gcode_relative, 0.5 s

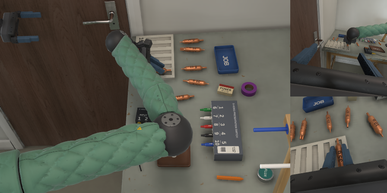R 873 -217 44, 44 -56 -70, -79 -62 0, 18. L 650 182 227, 69 -71 -12, -72 -68 -11, 110. Camera 90 -907 1144, 45 46 -77, 63 -77 -9

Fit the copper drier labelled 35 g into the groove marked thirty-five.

T1 G91 G1 X-0.1 Y0.0 Z-11.6 A-0.4 B-0.1 C0.4 S32.8
T2 G91 G1 X0.4 Y-0.2 Z-0.2
